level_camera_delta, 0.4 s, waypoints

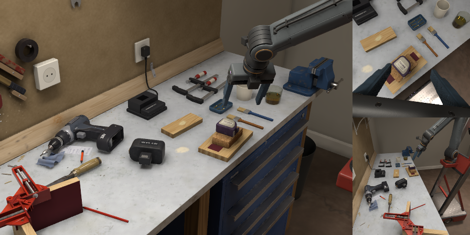R 223 682 1310, -7 88 46, 99 1 13, 98. Camera 863, 1 50 87, 100 -2 0

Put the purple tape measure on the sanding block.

done
